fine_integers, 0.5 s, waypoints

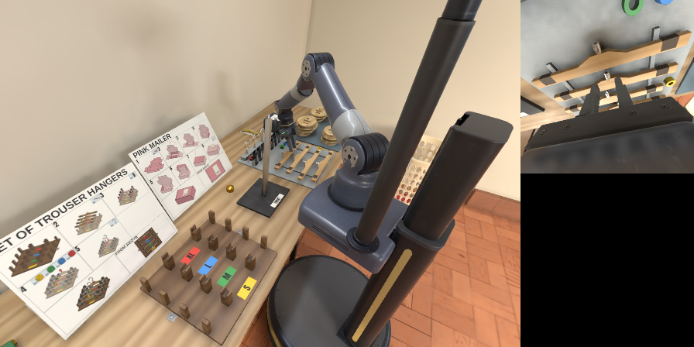R 507 -247 73, -32 -10 -94, 27 -96 0, 30. Base. Camera -173 708 776, 55 -58 -60, -71 -71 4
50682,-24659,7250,30173,4191,-5212,2983,0,0,0

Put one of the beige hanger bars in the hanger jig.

49967,-24986,2803,30205,4132,-5344,2983,1,2,0
